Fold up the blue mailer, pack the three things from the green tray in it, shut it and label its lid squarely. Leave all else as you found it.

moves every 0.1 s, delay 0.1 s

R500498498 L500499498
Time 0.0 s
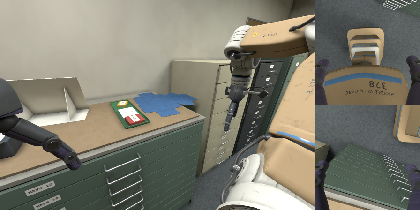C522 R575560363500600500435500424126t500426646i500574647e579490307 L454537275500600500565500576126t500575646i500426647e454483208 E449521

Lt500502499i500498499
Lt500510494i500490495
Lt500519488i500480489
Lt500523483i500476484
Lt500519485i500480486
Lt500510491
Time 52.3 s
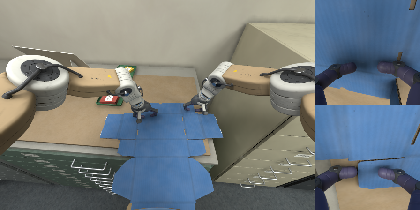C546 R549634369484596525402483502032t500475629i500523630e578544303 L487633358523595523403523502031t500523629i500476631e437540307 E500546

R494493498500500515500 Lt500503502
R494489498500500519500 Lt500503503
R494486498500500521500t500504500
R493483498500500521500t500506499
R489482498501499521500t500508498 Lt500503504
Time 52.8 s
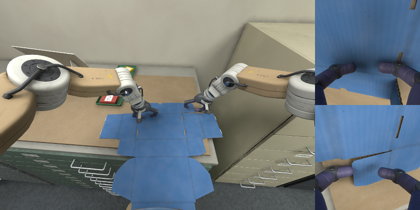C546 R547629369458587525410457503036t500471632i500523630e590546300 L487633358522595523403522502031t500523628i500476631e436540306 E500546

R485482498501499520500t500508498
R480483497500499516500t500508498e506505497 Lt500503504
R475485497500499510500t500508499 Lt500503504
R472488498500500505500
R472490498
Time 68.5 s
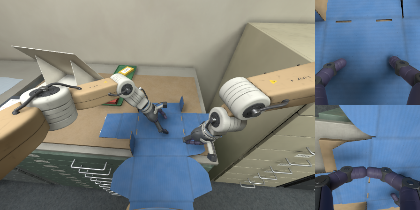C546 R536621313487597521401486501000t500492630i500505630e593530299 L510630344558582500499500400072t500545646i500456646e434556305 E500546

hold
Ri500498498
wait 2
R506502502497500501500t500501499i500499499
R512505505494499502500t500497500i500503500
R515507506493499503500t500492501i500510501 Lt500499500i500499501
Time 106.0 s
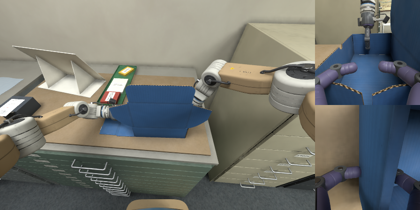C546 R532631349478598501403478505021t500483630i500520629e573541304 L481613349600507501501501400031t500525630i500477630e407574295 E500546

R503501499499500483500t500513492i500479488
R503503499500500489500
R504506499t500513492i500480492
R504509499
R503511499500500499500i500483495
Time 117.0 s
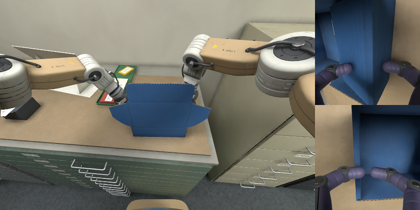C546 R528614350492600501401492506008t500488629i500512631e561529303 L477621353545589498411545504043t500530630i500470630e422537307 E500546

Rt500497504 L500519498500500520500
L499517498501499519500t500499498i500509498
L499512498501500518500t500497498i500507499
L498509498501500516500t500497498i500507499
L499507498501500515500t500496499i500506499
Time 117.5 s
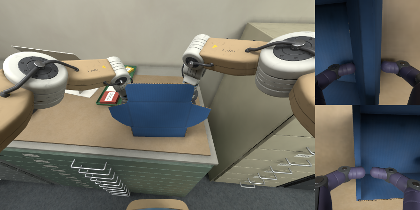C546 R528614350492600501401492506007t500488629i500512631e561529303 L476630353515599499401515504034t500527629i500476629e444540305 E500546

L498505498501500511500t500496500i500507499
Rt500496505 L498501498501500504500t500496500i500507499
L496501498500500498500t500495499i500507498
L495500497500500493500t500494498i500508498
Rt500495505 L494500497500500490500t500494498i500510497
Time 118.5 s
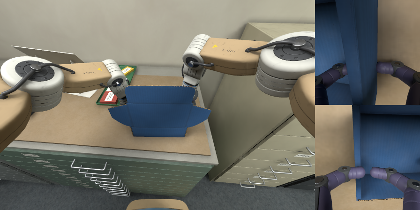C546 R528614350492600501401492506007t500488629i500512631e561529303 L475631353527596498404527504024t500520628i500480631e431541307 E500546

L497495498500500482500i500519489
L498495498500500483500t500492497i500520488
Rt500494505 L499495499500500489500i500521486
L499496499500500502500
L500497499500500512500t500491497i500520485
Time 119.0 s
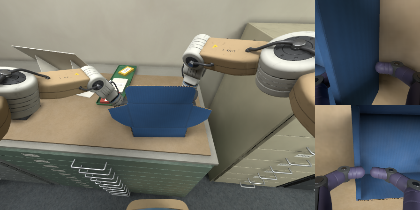C546 R528613350492600501401492506008t500487630i500512631e561529303 L475630352550586498414551503021t500520628i500482632e418544306 E500546

L500498499501500517500
L499499499501500519500t500488496i500521486
Rt500495505 L499499499500500519500
L499499499500500518500t500487494i500521488
L498500498501500517500
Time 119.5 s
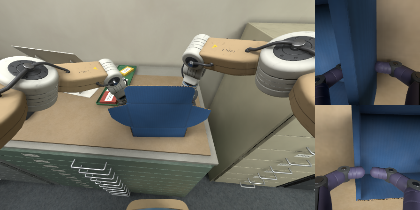C546 R528614350492600501401492506007t500488629i500512631e561529303 L474631353521598498402521504015t500518630i500486628e438540306 E500546

L498502498501500514500t500487491
L498504498501499508500
L499507498i500516492
Rt500494505 L499508497t500487493i500515494
Rt500494505 L499509497
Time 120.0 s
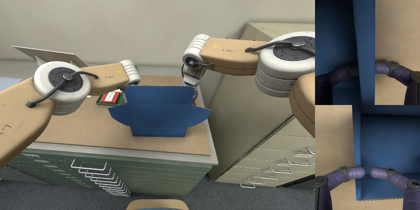C546 R528614350492600501401492506008t500488630i500512631e561529303 L473632353505600500400505503006t500515627i500493624e449542304 E500546

hold
L501506497
L501503497i500517491
L501502497
L501502497
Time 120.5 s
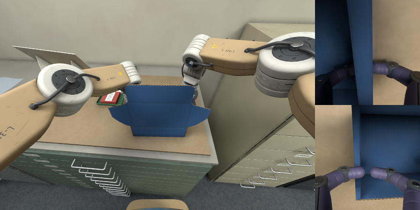C546 R528613350492600501401492506008t500488630i500512631e561529303 L473632354504600500400504503005t500513627i500492627e449543304 E500546

L501502497
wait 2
Lt500494497i500510495
Lt500499500i500501500
Lt500502500i500498500
Lt500504500i500496500
Lt500507501i500491501
Lt500508502i500489502
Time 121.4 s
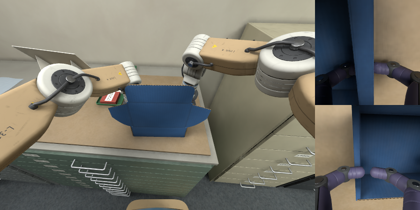C546 R528613350492600501401492506008t500488630i500512631e561529303 L473633353505600500400505503010t500516627i500489628e449543304 E500546

Lt500504502i500492502
Rt500494504 Lt500500502
Li500499501
hold
L499490497t500501500i500499501
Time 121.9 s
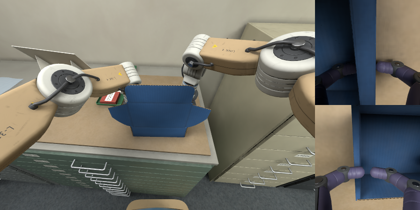C546 R528614350492600501401492506008t500487629i500512631e561529303 L474633353505600500400505504024t500521630i500480630e449543304 E500546

Rt500495505 L499472497
L500461497t500500499
L500463497499500499500t500499500
L500468497t500498499i500502499
L499471497499500499500t500497499i500506498
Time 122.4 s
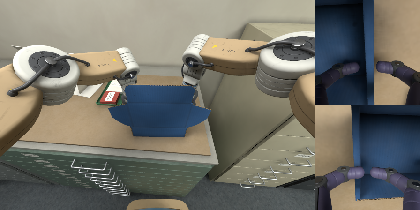C546 R528614350492600501401492506008t500487629i500512631e561529303 L474619353506600500400506504024t500521630i500480631e445532305 E500546

Rt500495505 L501475497500500499500t500499500i500502499
L505486497t500494498i500509496
Rt500496505 L509495497500500499500t500497501i500504501
L511498497t500497501
L509500497500500499500t500498502
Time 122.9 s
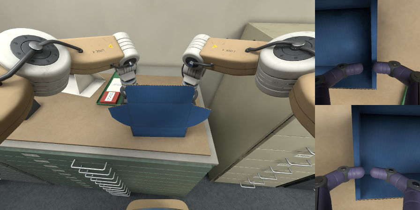C546 R528614350492600501401492506008t500488629i500512631e561529303 L476611353507600500400507504012t500515629i500487629e447528304 E500546

L504505497t500499500i500502500
L499508498500500499500t500496498i500507497
L498510498t500499499i500502499
Rt500494505 L497508498t500496499i500505498
L496505498t500501503i500497502
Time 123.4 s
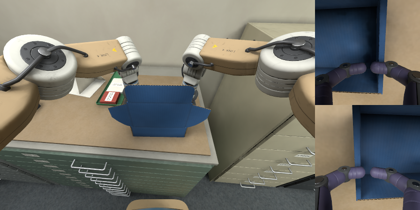C546 R528614350492600501401492506007t500488630i500512631e561529303 L478614353508600500400508504003t500511627i500491629e447531304 E500546

L496504498
L497503498t500505506
R500496499499500502500t500491504i500503500 L500495498500500499500t500510507i500495501
R499480501500498504500t500490505 L503477498500500496500t500512507
R499473503501498505500t500492503 L503470497500500495500t500511505e489479499
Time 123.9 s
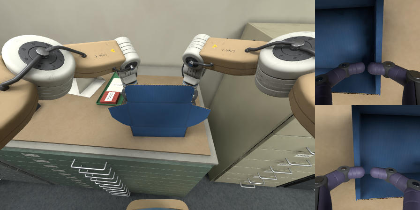C546 R528613350491600500401491506010t500486631i500512631e560529303 L477614353509600500400509504006t500510629i500488630e446530304 E500546

R499481499t500501498 L501479496500500496500t500502500e493487499
R500493497t500505496 Lt500497498
Lt500496497
Rt500503498 L500499497t500497498
hold
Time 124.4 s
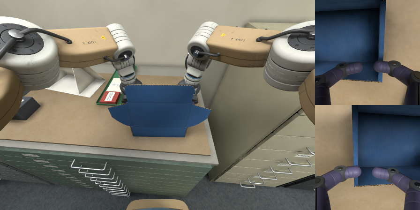C546 R528606351486599501401486504015t500483631i500515631e563525302 L478606353514599500401514504015t500517631i500485631e442524304 E500546

Rt500501500
hold
hold
R501499496 L498499497
R502499495 L497500496
hold
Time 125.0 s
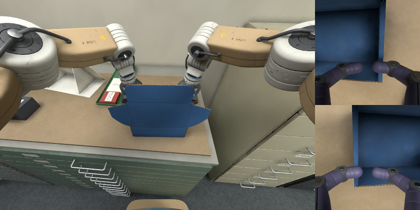C546 R528606350486599501401486504014t500484630i500515631e564525302 L478606352514599499401514504014t500516630i500485631e441524304 E500546

hold
hold
Lt500503502i500497502
Lt500520510i500480511
Lt500552511i500447513
Lt500571499i500426500
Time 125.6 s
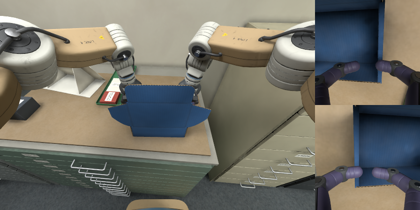C546 R528606350486599501401486504014t500484630i500515631e564525302 L477606352514599499401514504055t500537641i500465642e441524304 E500546

Lt500563487i500435488
Li500462485
Lt500515490i500482489
Lt500505496
hold
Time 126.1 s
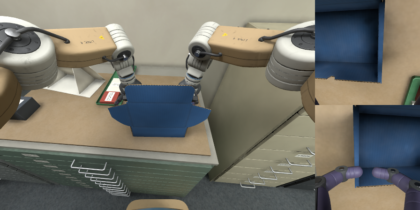C546 R528606350486599501401486504014t500484630i500515631e564525302 L477606352514599499401514504126t500601627i500399630e441524304 E500546

R511496498t500499500i500502500 L492500505503501499500t500498502i500502502
R534489499501500501500 L478502521509503498500t500495504i500509506
R552486500502500502500t500497500i500503500e546488496 L467504534514505497500t500498502i500502502
R558488499502500502500t500498500 L463504539516506497500t500493505i500510507
R555492496502500501500t500497500i500503500 L462504540517505497500t500499501i500499499
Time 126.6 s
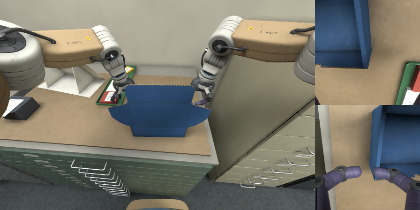C546 R546601351484599504401484504019t500482630i500517631e582520300 L466608366518597515402516513126t500597630i500403633e430525305 E500546

R551494490502500501500 L462504540517505497500t500496503i500506503
R547494482502500501500t500497500i500503500 L461505535516503499500t500501500i500496497
R541494471502500501500 L460505523512499503500t500496503i500503502
R532496461502500501500t500497500i500503500 L461504512509496506500t500500501i500499499
R523498450502500501500e546500468 L460504509508495507500t500497502i500505503
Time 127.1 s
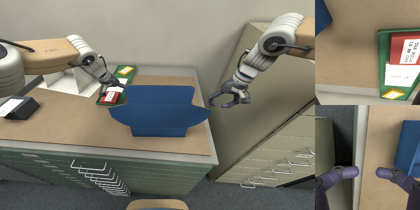C546 R568599342483598508402482503025t500479630i500520631e603519291 L449610382519592534403513519126t500594633i500406635e419529305 E500546

R513498445501500501500t500497500i500503500 L460505509508495507500t500501500i500497498
R503499446501500502500 L461505509507495507500t500501499i500499498
R497499453501500502500t500497500i500503500 L468504507506495506500
R495499460501500501500 L482502503i500500499
R495499470501500501500t500499500
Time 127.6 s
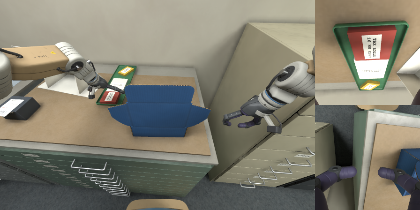C546 R571599315480597513402480502033t500475630i500525631e625522272 L430613388505588546401500511126t500594633i500407634e411532305 E500546

hold
R498499495
hold
hold
L499498498
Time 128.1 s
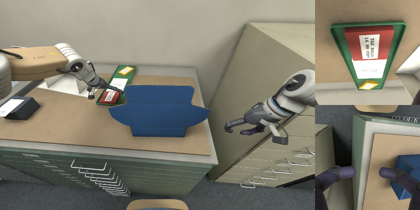C546 R570599311479597513402479502034t500474630i500525631e627522270 L430614388505588547401499511126t500594632i500406634e411532305 E500546

hold
R499498500
hold
hold
hold
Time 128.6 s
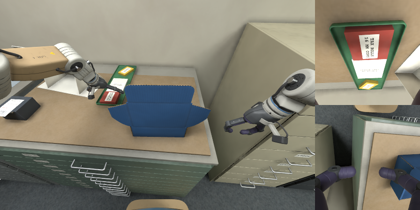C546 R570599311479597513402479502034t500474630i500525631e626522270 L430613388505588547401500511126t500594632i500406634e411532305 E500546

L500510504
L500520509e522531505
R499499499 L501516507e520530504
Le511520501
L499499498e507514501
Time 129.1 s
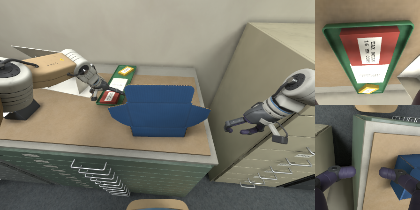C546 R570599311479597513402479502034t500474630i500525631e626522270 L430619391505588546401500511126t500594632i500406634e416541306 E500546

Le507513500
hold
Le508510499
hold
Le508509500
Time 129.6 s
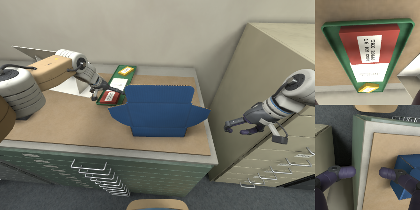C546 R570599311479597513402479502034t500474630i500525631e626522270 L430620392505588546401500511126t500594632i500406634e418546306 E500546

hold
Le502508499
hold
Le497510498
Le496512497
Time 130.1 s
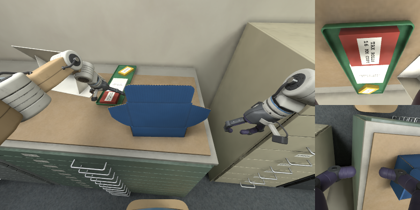C546 R570599311479597513402479502034t500474630i500525631e626522270 L430619392505588547401499511126t500594632i500406634e417550305 E500546

Le496513497
Lt500499501i500500501e497513497
L500505502
L500515509501499499500e524495505
L501520509i500501500e526497504
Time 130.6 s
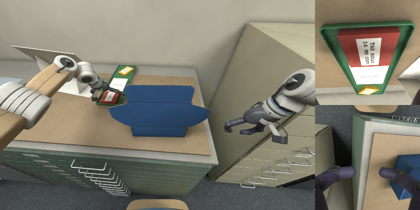C546 R570599311479597513402479502034t500474630i500525631e627522271 L430622394505588547401500511126t500594633i500406634e420553305 E500546

L502520503500500501500
L501516502501500501500
L500513502
L498509500
L498504497
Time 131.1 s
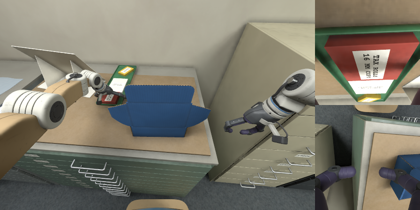C546 R570599311479597513402479502034t500474630i500525631e626522270 L430632396506589546401500511126t500593633i500407634e425559304 E500546

hold
Lt500498501i500501500
Lt500487509i500512508
Lt500488509i500512509
Lt500490507i500511508
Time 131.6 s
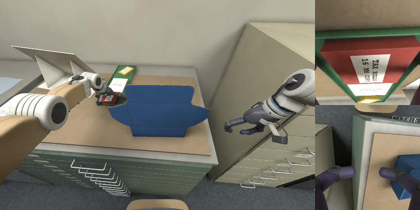C546 R570599311479597513402479502034t500474630i500525631e626522270 L430632397505588547401500511126t500586639i500414639e425559304 E500546

Lt500501499i500502501
Lt500495501i500512504
L500499496t500488504i500522507
Lt500487505
Lt500484507i500523508
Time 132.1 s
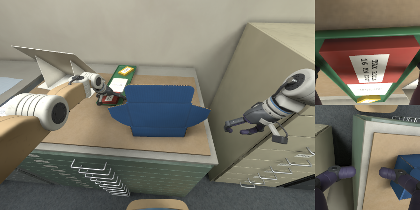C546 R570599311479597513402479502034t500474630i500525631e626522271 L430632397505588547401500511126t500585639i500417640e425559304 E500546

Lt500484507i500522508
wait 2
L499496495e498507499
L501495491499500500500e493517494
L505496484498501500500e490528489
L507497476496501500500e492531486
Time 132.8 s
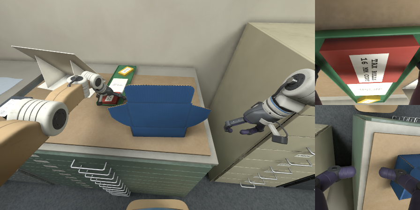C546 R570599311479597513402479502034t500474630i500525631e626522270 L431632394504589545401500511126t500585639i500417640e422567301 E500546

L509497470495501500500e495529485
L511496467495501500500
L513497465494502500500
L513496464493502500500
L513497463493502500500
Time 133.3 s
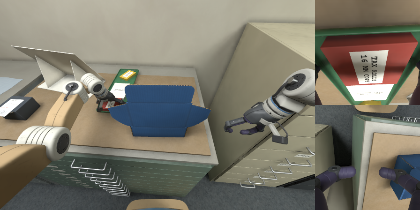C546 R570599311479597513402479502034t500474630i500525631e627522270 L437631377504593536401500512126t500584639i500417640e423583292 E500546

L513497464493502501500
L513498465493502501500
L514498465493502500500
L513498468493502500500
L512498469493502501500
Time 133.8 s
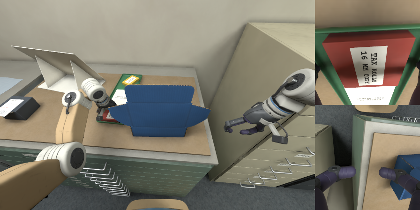C546 R570599311479597513402479502034t500474630i500525631e626522271 L443631359503596526401500515126t500584640i500417640e434592284 E500546

L510498474494501501500t500484507i500521508
L508498479495501500500
L506498484
L504497489498501500500t500485506i500521508
L502499493498501500500t500493503i500510504
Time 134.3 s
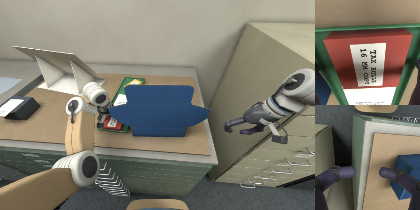C546 R570599311479597513402479502034t500474630i500525631e626522271 L446631350503598520401499515126t500584640i500416640e442594280 E500546

Lt500501500i500500499e497501500
Lt500503498i500498498
hold
Lt500501499
hold
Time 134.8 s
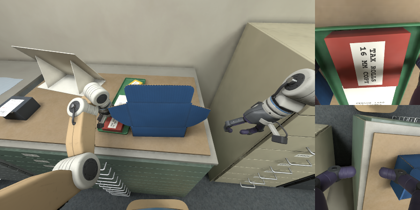C546 R570599312479597513402479502034t500474630i500525631e626522271 L446631349503598519401500516126t500587638i500414638e442595279 E500546

hold
Lt500501499e494503498
Le491506495
Lt500502499i500499500e490506495
Le490505496
Li500498500
